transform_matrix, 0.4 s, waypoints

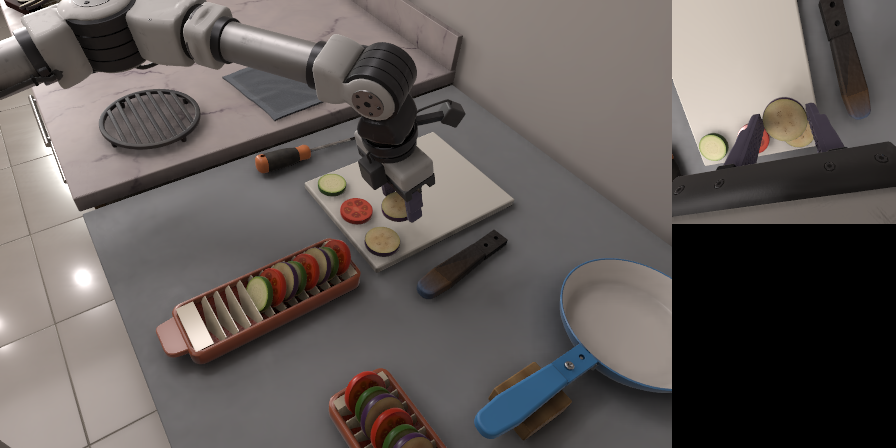R 741 -468 80, 26 -10 -96, -37 -93 0, 51. Base. Camera 258 -687 593, 55 38 -74, 60 -80 3
matrix: 0.891 -0.369 0.263 0.741 -0.354 -0.929 -0.105 -0.468 0.283 0.000 -0.959 0.080; gripper: 0.051
base: 0.000 0.000 0.000

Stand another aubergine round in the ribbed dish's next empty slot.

matrix: 0.808 -0.371 0.458 0.624 -0.323 -0.929 -0.183 -0.374 0.493 0.000 -0.870 0.097; gripper: 0.049
